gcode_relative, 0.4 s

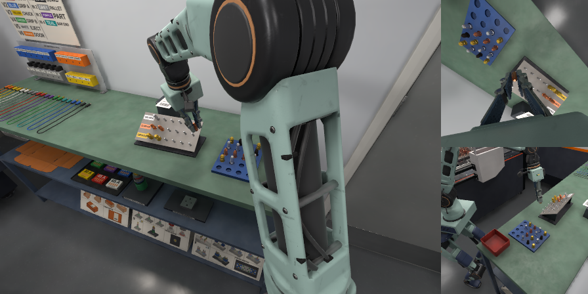R 578 127 164, 27 -15 -95, -42 87 -25, 14. Base. Camera 3 122 562, 74 -11 -66, -15 -99 0

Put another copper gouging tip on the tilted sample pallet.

G91 G1 X42.3 Y80.2 Z-4.6 A-5.6 B-7.3 C5.9 S0.4
